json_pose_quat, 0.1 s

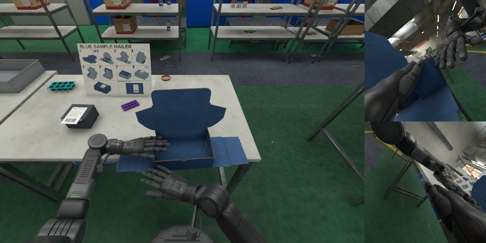R 275 69 790, 18 35 -92, 40 83 40, 30, tips 56 104 74, 26 143 97, 4 153 102, -18 144 97, -44 123 84. L 413 132 806, -2 -62 -79, -8 79 -61, 28, tips 55 -105 72, 27 -143 97, 4 -153 102, -17 -142 101, -41 -121 87. Base. Head 0 46. Camera 79 0 1405, 68 0 -73, 0 -100 0
{"right": {"position": [0.275, 0.069, 0.790], "rotation": [0.048, 0.219, 0.954, 0.197], "gripper": 0.030, "thumb": [0.056, 0.104, 0.074], "index": [0.026, 0.143, 0.097], "middle": [0.004, 0.153, 0.102], "ring": [-0.018, 0.144, 0.097], "little": [-0.044, 0.123, 0.084]}, "left": {"position": [0.413, 0.132, 0.806], "rotation": [0.021, 0.033, -0.945, 0.326], "gripper": 0.028, "thumb": [0.055, -0.105, 0.072], "index": [0.027, -0.143, 0.097], "middle": [0.004, -0.153, 0.102], "ring": [-0.017, -0.142, 0.101], "little": [-0.041, -0.121, 0.087]}, "base": [0.000, 0.000, 0.000], "head": [0.001, 0.802]}

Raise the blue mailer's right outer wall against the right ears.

{"right": {"position": [0.267, 0.065, 0.791], "rotation": [0.046, 0.220, 0.954, 0.197], "gripper": 0.029, "ring": [-0.018, 0.145, 0.098], "little": [-0.045, 0.123, 0.083]}, "left": {"position": [0.410, 0.132, 0.794], "rotation": [0.040, 0.040, -0.948, 0.313], "gripper": 0.030, "thumb": [0.055, -0.103, 0.075], "middle": [0.004, -0.152, 0.102], "ring": [-0.017, -0.145, 0.097], "little": [-0.041, -0.111, 0.096]}, "head": [0.003, 0.801]}
